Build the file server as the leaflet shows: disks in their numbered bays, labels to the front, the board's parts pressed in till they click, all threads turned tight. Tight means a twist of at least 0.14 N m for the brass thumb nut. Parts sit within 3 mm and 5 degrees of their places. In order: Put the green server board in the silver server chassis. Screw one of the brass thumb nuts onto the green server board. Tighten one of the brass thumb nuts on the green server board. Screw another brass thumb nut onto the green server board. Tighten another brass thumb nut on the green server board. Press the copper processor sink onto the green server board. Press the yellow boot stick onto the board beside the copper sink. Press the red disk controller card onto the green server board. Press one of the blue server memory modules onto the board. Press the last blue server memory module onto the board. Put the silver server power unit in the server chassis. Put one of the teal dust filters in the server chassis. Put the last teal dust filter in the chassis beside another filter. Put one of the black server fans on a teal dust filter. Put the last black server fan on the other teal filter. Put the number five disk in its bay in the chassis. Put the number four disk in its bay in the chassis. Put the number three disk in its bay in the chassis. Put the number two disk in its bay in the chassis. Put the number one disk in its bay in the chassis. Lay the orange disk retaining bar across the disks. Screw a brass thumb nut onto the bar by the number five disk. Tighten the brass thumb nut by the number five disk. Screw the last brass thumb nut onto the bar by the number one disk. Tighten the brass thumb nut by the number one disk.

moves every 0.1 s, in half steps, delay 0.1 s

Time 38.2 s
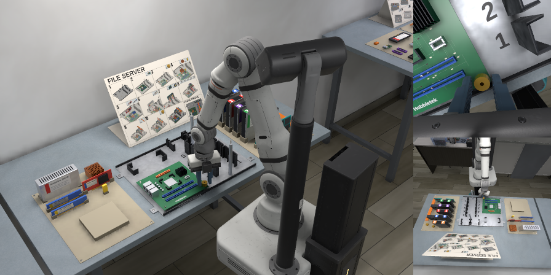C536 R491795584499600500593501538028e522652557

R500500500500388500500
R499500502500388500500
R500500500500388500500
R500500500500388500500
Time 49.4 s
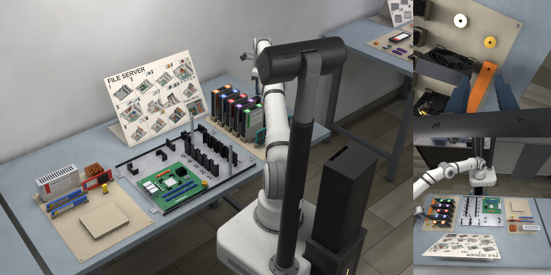C536 R555778719501600500542499591034e553713626

hold
hold
B501500500
B507500500
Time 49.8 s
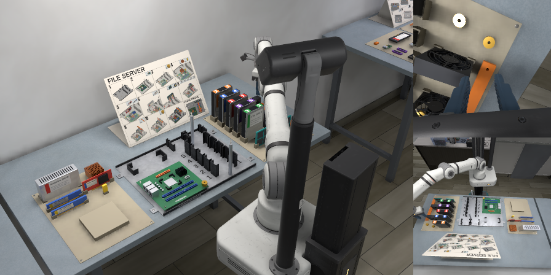C536 R556779719500600501542499591034e554713626

B517500500
B524500500
B526500500
B521500500
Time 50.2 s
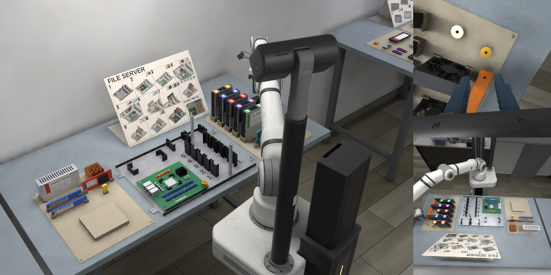C536 R551779723500600501542499591034e549713630

B511500500
hold
hold
hold
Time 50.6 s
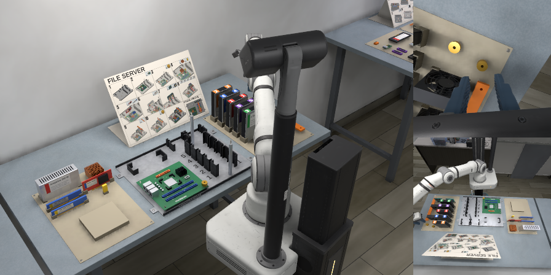C536 R547779727500600501542499591034e545713634

hold
hold
hold
hold
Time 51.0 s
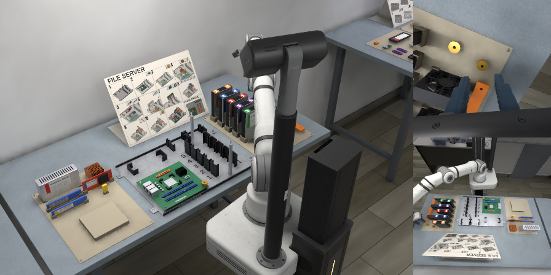C536 R547779727500600501542499591034e545713634

R500522500
R503544499
R503566499
R503574499
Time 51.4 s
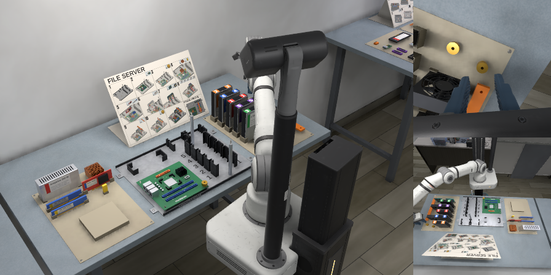C536 R547783727500600501542499591034e545714634

R503566499
R502546501
R500524500
R500510500500500500466
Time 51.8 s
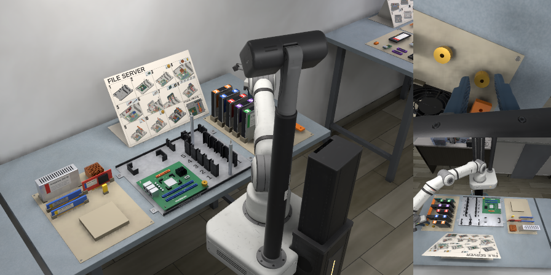C536 R548797727500600501542499591034e546719636

hold
hold
R500500500
hold
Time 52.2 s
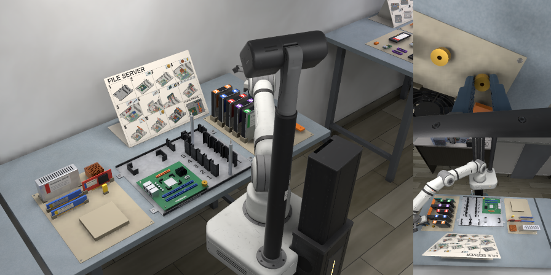C536 R548798727500600501542499591020e546720636

hold
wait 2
R497478497
R492454491500498500500
R481430475500486500500
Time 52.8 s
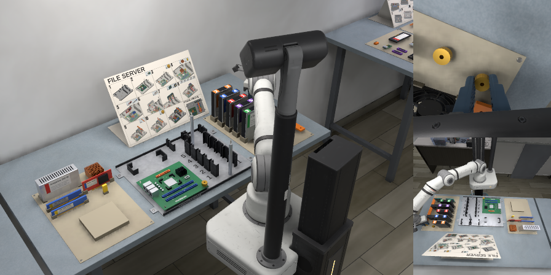C536 R547795727500600501542499591019e545719636

R469420461500476500500
R461412452500472500500
R460412449500470500500
R461412450500470500500
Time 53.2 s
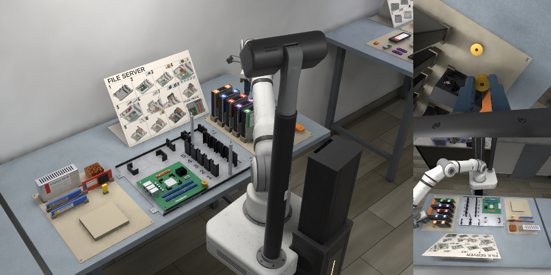C536 R540778719500600501525499597019e542700629

R458414449498470499500
R452424440498466499500
R444440432500460500500
R436460423500456500500
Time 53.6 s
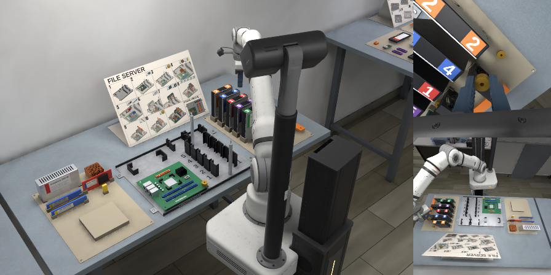C536 R530761707500600501501499600019e538682617

R432478417497452501500
R432490417497450501500
R432492417500450500500
R433492415500450500500
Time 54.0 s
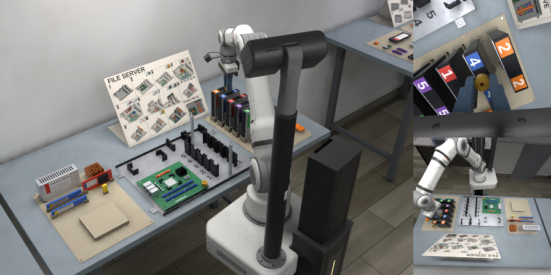C536 R516757689500600501465499594019e533669604

R431492415500450500500
R432492417500452500500
R432492417497452501500
R433492415497450501500
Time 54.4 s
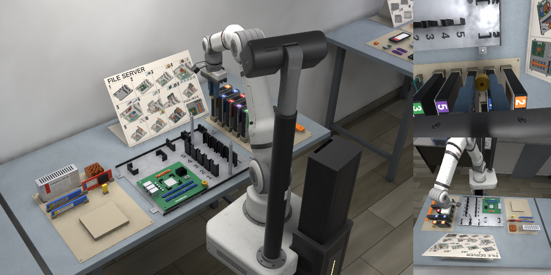C536 R501755671500600502434499575019e528660591

R432492417500450500500
R432492417500450500500
R434496418500452500500
R435508420497456501500
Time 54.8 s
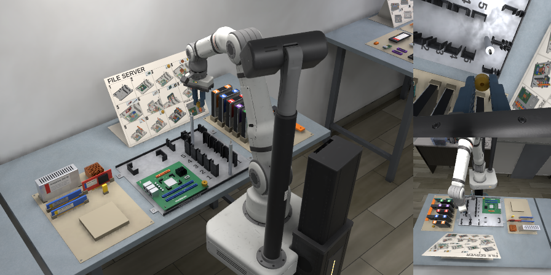C536 R486754654500600501411500545019e524655579

R435520420497456501500
R435532422500454500500
R436542423500454500500
R440546424499456502500
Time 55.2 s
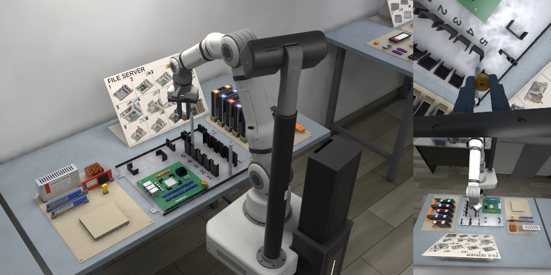C536 R471759637500600501401500513019e520653572

R440548426499456502500
R440546426500456500500
R438548425500456500500
R438548425497456501500
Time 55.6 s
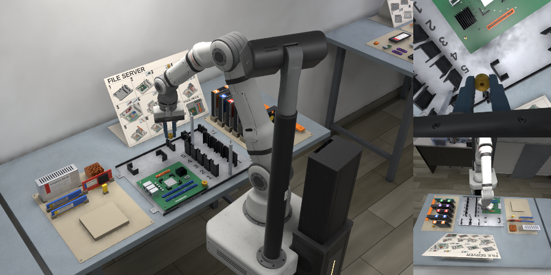C536 R458769621500600501402500479019e513654569

R440548426497456501500
R440548426500456500500
R438546425500456500500
R440546426499456502500
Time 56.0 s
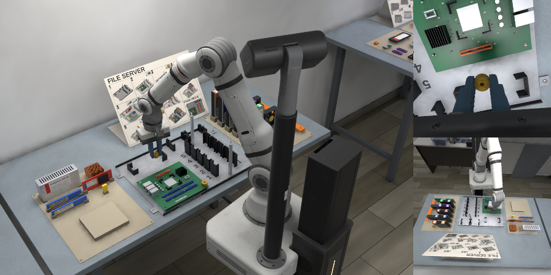C536 R444780604500600501414501448019e502657567

R444544432499460502500
R454538446499468502500
R467530460499476502500
R482522477498486499500
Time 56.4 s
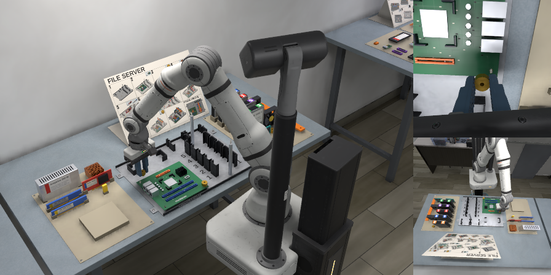C536 R433789591499600501432500427019e492662563

R494514492
R500506500500500500500
hold
hold
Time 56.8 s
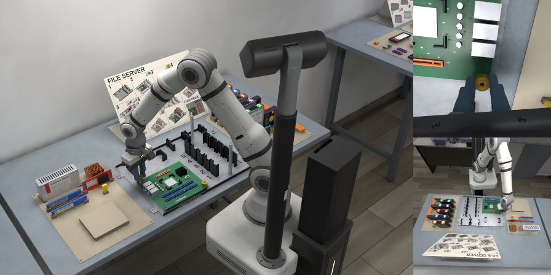C536 R431792589500600500435500424019e489664563

R500500500
hold
R500506500
R497512501
R497514501
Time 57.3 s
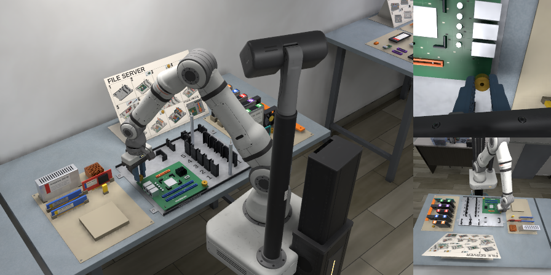C536 R431792589500600501435500424019e488665563

R500512500500508500500
R500508500500546500500
R500504500502586501500
R500502500500606500500
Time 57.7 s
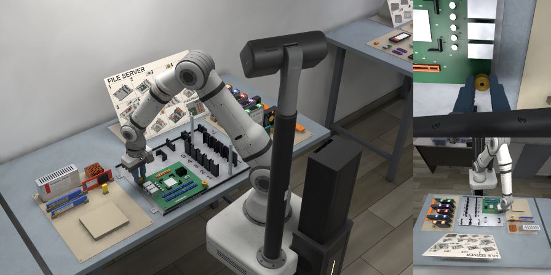C536 R431795589500600500425500434019e487666564

R500502500500610500500
R500502500500610500500
R500502500500610500500
R500502500500610500500
